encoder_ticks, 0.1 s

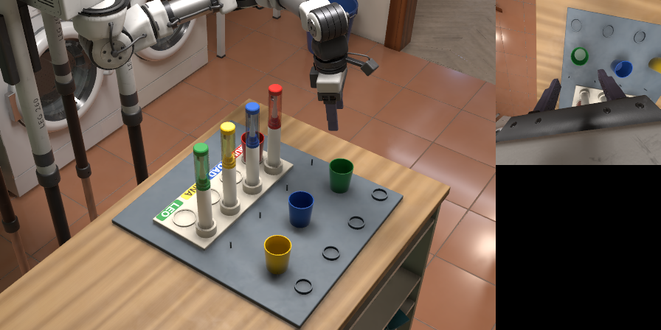R joints -63 101 77 94 85 97 125, 773 147 219, 13 6 -99, 39 -92 0, 69. Torso joints 666. Base. Camera 1347 -955 1151, -45 61 -66, 81 59 -1
1332,3193,2928,3118,3020,3151,3470,69,666,0,0,2048

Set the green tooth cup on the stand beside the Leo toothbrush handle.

1352,3151,2974,3090,3068,3103,3516,69,666,0,0,2048
